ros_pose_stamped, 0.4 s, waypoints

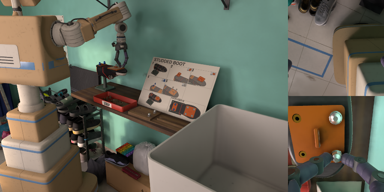R 460 -349 944, -1 0 -100, 87 -49 -1, 12, tips 0 -14 146, 0 15 147. L 272 218 727, 0 0 -100, 0 -100 0, 126, tips 0 75 146, 0 -74 147. Base. Camera -911 -860 1269, 91 24 -35, 26 -97 0
right_pose: {position: {x: 0.4605, y: -0.3490, z: 0.9440}, orientation: {x: -0.863, y: -0.506, z: 0.002, w: 0.002}}
right_gripper: {position: 0.0122}
right_thumb: {thumb_x: 0.0000, thumb_y: -0.0142, thumb_z: 0.1460}
right_index: {index_x: 0.0000, index_y: 0.0147, index_z: 0.1467}
left_pose: {position: {x: 0.2720, y: 0.2182, z: 0.7268}, orientation: {x: -1.000, y: 0.000, z: 0.001, w: 0.000}}
left_gripper: {position: 0.1261}
left_thumb: {thumb_x: 0.0000, thumb_y: 0.0746, thumb_z: 0.1460}
left_index: {index_x: 0.0000, index_y: -0.0741, index_z: 0.1465}
base: {forward: 0.0000, left: 0.0000, turn_left: 0.000}

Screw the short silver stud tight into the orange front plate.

right_pose: {position: {x: 0.4607, y: -0.3487, z: 0.9426}, orientation: {x: -0.581, y: -0.814, z: 0.000, w: -0.002}}
right_gripper: {position: 0.0169}
right_thumb: {thumb_x: 0.0000, thumb_y: -0.0171, thumb_z: 0.1449}
right_index: {index_x: 0.0000, index_y: 0.0171, index_z: 0.1459}
left_pose: {position: {x: 0.2724, y: 0.2183, z: 0.7266}, orientation: {x: -1.000, y: 0.000, z: 0.000, w: 0.000}}
base: {forward: 0.0004, left: 0.0005, turn_left: 0.001}
